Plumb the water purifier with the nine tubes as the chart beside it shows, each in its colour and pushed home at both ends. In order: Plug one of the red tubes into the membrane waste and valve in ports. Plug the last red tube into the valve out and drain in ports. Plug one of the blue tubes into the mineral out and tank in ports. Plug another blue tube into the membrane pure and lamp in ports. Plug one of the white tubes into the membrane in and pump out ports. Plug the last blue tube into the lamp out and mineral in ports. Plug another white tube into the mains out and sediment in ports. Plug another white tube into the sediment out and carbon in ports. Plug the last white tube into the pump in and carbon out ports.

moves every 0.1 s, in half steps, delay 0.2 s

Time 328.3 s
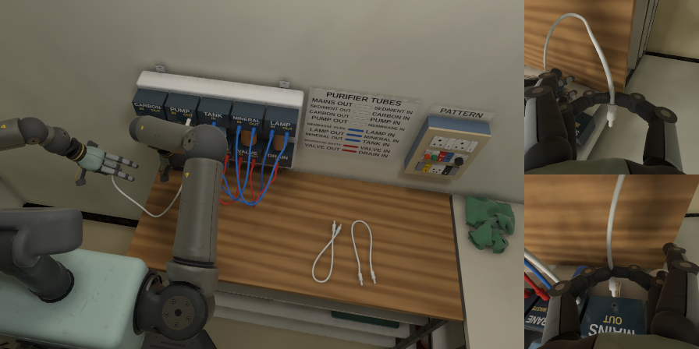C556 R440784443520597516403517518000t500491629i523579645m500508631r477579645e473679385 L382779437546588512412542523002t500512629i523423645m500493630r477422645e291692386

hold
hold
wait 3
R500498498
hold
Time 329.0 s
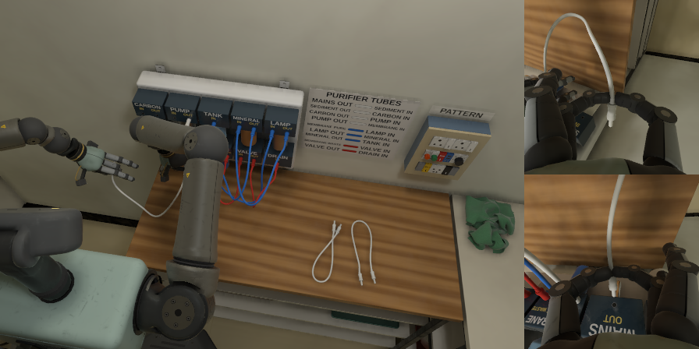C556 R440784444519597516403516518000t500491629i523579645m500508631r477579645e473679385 L382779437546588512412542523002t500512629i523423645m500493630r477422645e291692386

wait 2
R504492511
R507488524
R508490522
R505496513
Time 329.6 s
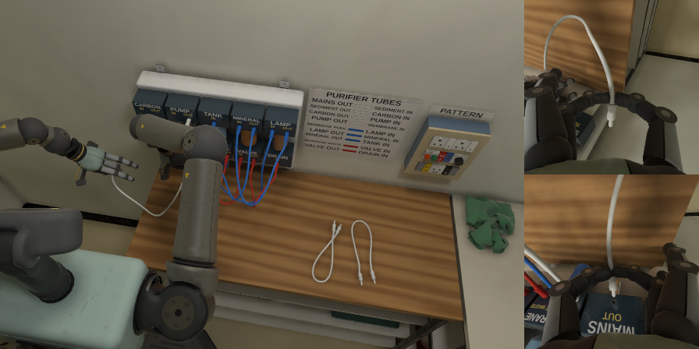C556 R440783446519597516403516518000t500491629i523579645m500508631r477579645e472679385 L382779437546588512412542523002t500512629i523423645m500493630r477422645e291692386

R504500509
R504500509500500498500
R503492505498496498500
R500484502498490498500
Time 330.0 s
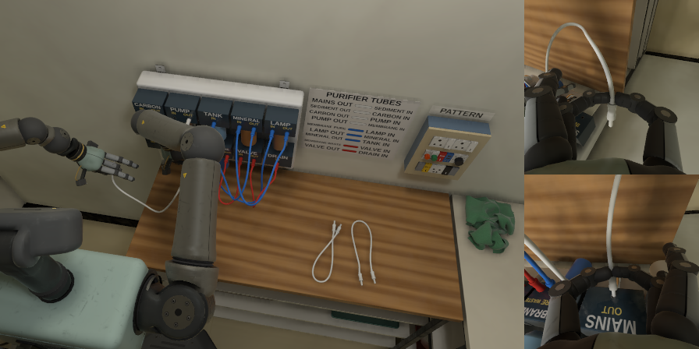C556 R441782449520597516403517518000t500491629i523579645m500508631r477579645e471680385 L382779437546588512412542523002t500512629i523423645m500493630r477422645e291692386

R500480502498488498500
R499480504498490498500
R498482510
R499484514502496500500
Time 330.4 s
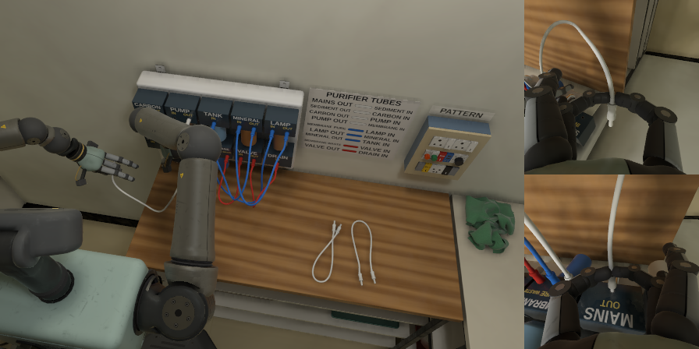C556 R441780450521597515402519511000t500491629i523579645m500508631r477579645e469679385 L382779437546588512412542523002t500512629i523423645m500493630r477422645e291692386

R498486518
R497488514
R498486512
R498488512
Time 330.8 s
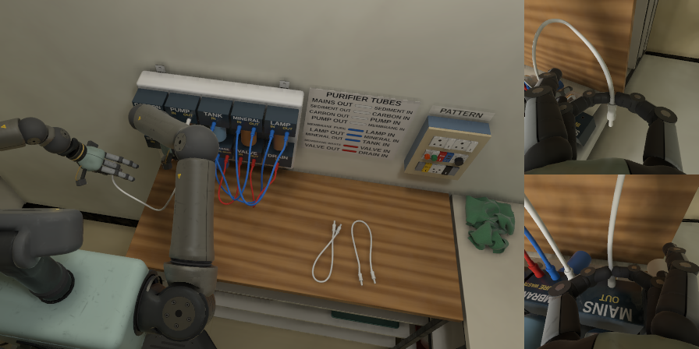C556 R441779451521597514402519509000t500490630i523579645m500508632r477579645e467679385 L382779437546588512412542523002t500512629i523423645m500493630r477422645e291692386

hold
hold
hold
hold
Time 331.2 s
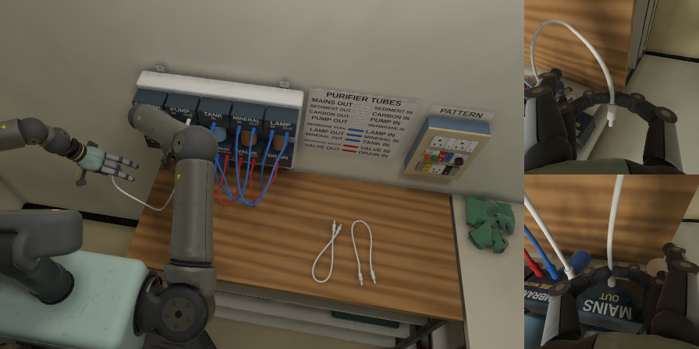C556 R441778451521597514402519509000t500490630i523579645m500508632r477579645e467679385 L382778437546588512412542523002t500512629i523423645m500493630r477422645e291692386

hold
R500488518
R501486523
R501484527
R501484527t500521482i500499500m500468470r500499500e493510505
R501486527e497514505
R504490529e497514505
